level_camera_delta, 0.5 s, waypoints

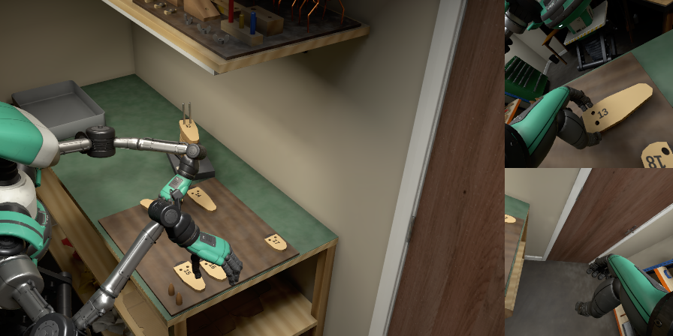R -57 970 995, 1 100 1, 100 -1 5, 61, tips 15 9 124, 21 85 126, 4 85 125, -12 86 122, -28 88 109. L -231 1190 1502, -4 100 2, 63 1 77, 49, tips 15 -12 124, 23 -77 126, 6 -75 125, -10 -40 62, -21 -40 56. Base. Camera 1248, 2 56 83, 100 -3 0

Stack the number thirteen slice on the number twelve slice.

R500500500500500500501t500499500i500500500m500500500r500500500l500500500 L500490500500500500485t501477497i499511499m500512497r500499495l500499496 B500500500
